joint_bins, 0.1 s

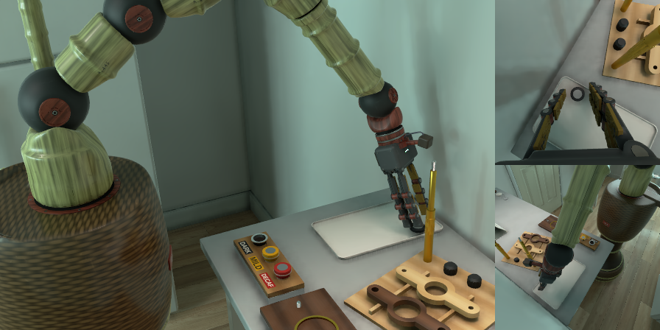R joints -14 51 15 79 138 -29 91, 763 86 811, 28 -26 -92, -66 -75 1, 51. Torso joints 258. Camera 366 -1098 1584, 2 89 -46, 100 -6 -8

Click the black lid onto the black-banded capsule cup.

128 130 129 127 127 129 129 94 128
